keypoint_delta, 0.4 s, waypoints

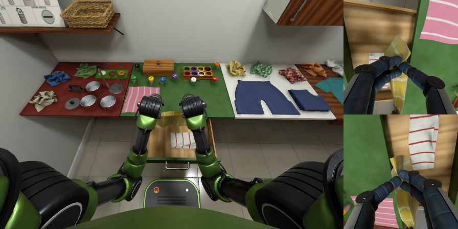R 83 607 396, 0 98 17, -6 17 -98, 0, tips 0 -7 146, 12 5 148, -12 5 147. L -77 607 395, 1 98 17, 0 -17 98, 0, tips 0 6 145, 12 -7 145, -12 -4 144. Base. Head 0 57. Camera 1565, 0 84 54, 100 0 0

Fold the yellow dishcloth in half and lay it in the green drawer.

R501500501500500498500500498t500509496i500491496m500493497 L501500501500500497500499497t500496498i500507497m500503498 B499550500
